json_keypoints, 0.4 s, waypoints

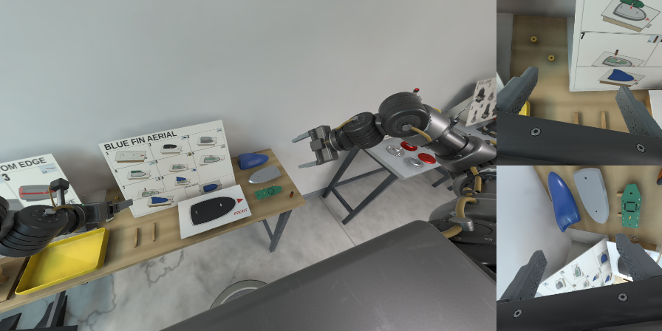R 473 -341 209, 53 42 -74, -83 6 -56, 86. L 512 307 146, 65 -13 -74, -21 -98 0, 97. Base. Camera 124 -26 629, 63 -22 -75, -32 -95 0
{"right": {"points": [409.4, -390.9, 297.7, 516.7, -344.3, 238.2, 428.8, -337.8, 179.3]}, "left": {"points": [433.8, 323.1, 235.3, 500.3, 249.9, 145.7, 524.2, 364.1, 146.1]}, "base": [0.0, 0.0, 0.000]}

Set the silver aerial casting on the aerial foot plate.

{"right": {"points": [439.1, -318.0, 344.9, 537.9, -268.1, 274.4, 446.1, -273.5, 221.7]}, "left": {"points": [433.8, 323.2, 235.6, 500.2, 249.9, 146.0, 524.2, 364.1, 146.3]}, "base": [0.1, 0.0, 0.000]}
